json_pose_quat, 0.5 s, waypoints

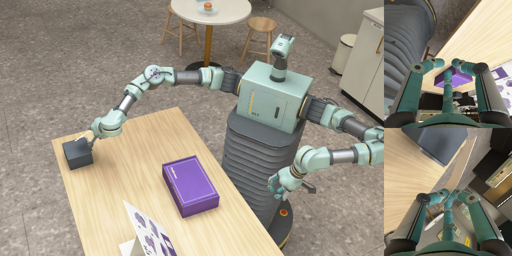R 503 -649 976, -29 -71 -65, -24 -60 76, 0, tips 0 -6 147, 5 5 146, -8 5 145. L 421 185 987, 1 -31 -95, 85 50 -16, 18, tips 0 17 147, 15 -8 146, -14 -8 147. Base. Camera 1403 309 2127, -66 -34 -67, -49 87 4
{"right": {"position": [0.503, -0.649, 0.976], "rotation": [0.413, 0.891, -0.170, -0.082], "gripper": 0.000, "thumb": [0.000, -0.006, 0.147], "index": [0.005, 0.005, 0.146], "middle": [-0.008, 0.005, 0.145]}, "left": {"position": [0.421, 0.185, 0.987], "rotation": [0.081, 0.483, 0.861, -0.136], "gripper": 0.018, "thumb": [0.000, 0.017, 0.147], "index": [0.015, -0.008, 0.146], "middle": [-0.014, -0.008, 0.147]}, "base": [0.000, 0.000, 0.000]}

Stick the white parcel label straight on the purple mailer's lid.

{"right": {"position": [0.504, -0.649, 0.986], "rotation": [0.413, 0.891, -0.171, -0.083], "thumb": [0.000, 0.004, 0.141], "index": [0.001, -0.005, 0.141], "middle": [-0.004, -0.001, 0.142]}, "left": {"index": [0.015, -0.009, 0.146], "middle": [-0.015, -0.008, 0.147]}}
